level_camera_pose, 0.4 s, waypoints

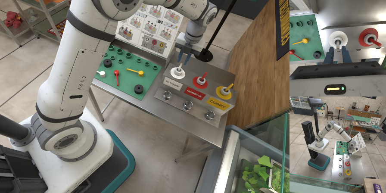R 224 468 497, 1 100 0, 89 -1 -46, 22. Base. Camera 687, 7 85 52, 100 -9 0
R556617374501600500589499454022 B500500500

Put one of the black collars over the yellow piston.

R544616372501600500587499451062
